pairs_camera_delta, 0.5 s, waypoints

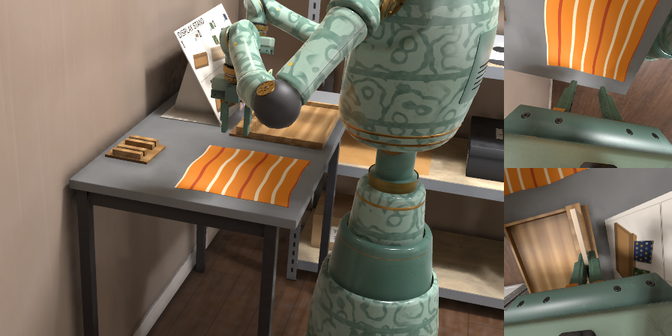R -5 -264 2164, -12 98 17, -96 -16 24, 6. L -38 -92 1718, -6 91 41, 96 16 -22, 41. Base. Camera 800, 5 -91 -42

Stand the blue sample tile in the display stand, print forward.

R: position x=+16 y=+28 z=-1 rotation rx=-1.3 ry=+0.2 rz=+0.4 grip=-6 | L: position x=+0 y=+0 z=+0
